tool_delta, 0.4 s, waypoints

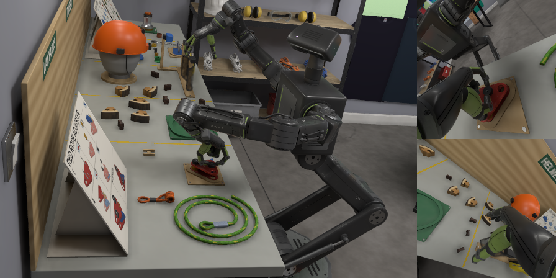R 39 579 1966, 0 100 -1, -100 0 -8, 96, tips 15 -12 123, 21 106 124, 4 106 125, -13 107 122, -28 104 102. L 101 774 1386, -1 100 2, -88 1 -47, 8, tips 16 -32 107, 27 -65 108, 6 -45 63, -10 -43 56, -22 -42 51. Base. Camera 1659, 5 44 90, 99 -12 0

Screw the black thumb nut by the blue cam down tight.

R500500500t500500500 L500500500500501517492t506483489i494517490m500500500r500500500l501501501 B500500500
